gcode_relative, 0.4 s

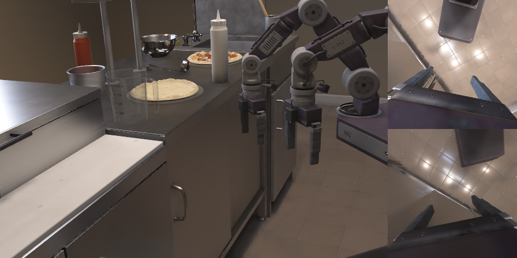R 381 -349 752, 0 0 -100, 0 100 0, 110. L 407 10 830, 0 0 -100, 0 100 0, 110. Camera 1093 1079 1379, -31 -89 -35, -94 35 -6

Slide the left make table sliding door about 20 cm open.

T1 G91 G1 X0.1 Y0.7 Z-44.3
T2 G91 G1 X0.7 Y0.4 Z-44.7
